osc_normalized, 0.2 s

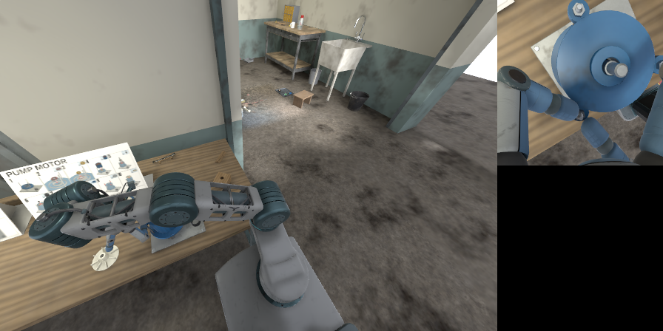R 391 380 133, 12 -19 -97, -96 -28 -6, 11, tips 0 -15 128, 126 0 136, 0 15 128, -126 0 136. Base. Camera 13 132 731, 62 -27 -74, -39 -92 0

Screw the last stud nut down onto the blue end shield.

[0.000, 0.000, 0.000, -0.007, 0.018, 0.075, 0.85, 0.000, 0.000, 0.000, -0.011, 0.000, 0.010, 0.000, 0.000, 0.000, 0.008, 0.000, 0.008, 0.000, 0.000, 0.000]
